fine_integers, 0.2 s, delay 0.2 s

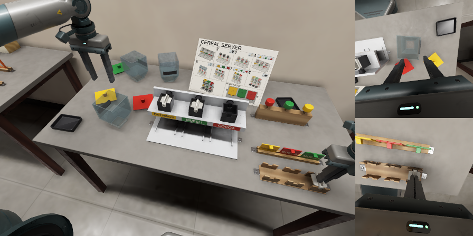R 486 -413 53, 0 0 -100, 0 -100 0, 3. L 620 450 234, 0 0 -100, -1 100 0, 66. Base. Camera 131 19 641, 64 16 -75, 24 -97 0
48582,-41316,5298,31382,74,45,258,61981,45023,23365,-174,31409,52,6642,0,0,0

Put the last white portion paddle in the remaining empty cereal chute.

48720,-41135,7414,31376,75,55,40,61998,45026,23354,-174,31408,42,6642,-3,11,-2
